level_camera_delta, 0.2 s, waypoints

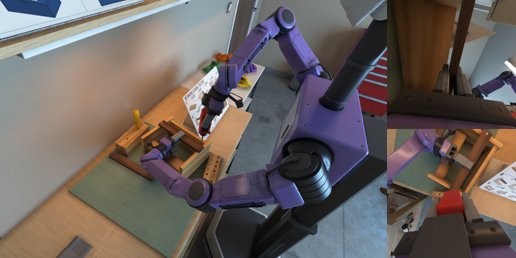R 93 546 612, -27 96 -1, -3 0 100, 46. L 3 729 693, 62 0 78, 0 -100 0, 16. Base. Camera 874, 6 70 71, 100 -9 0

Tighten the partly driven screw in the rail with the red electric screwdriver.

R496515502500502499490 L498507501499500500485 B500500500
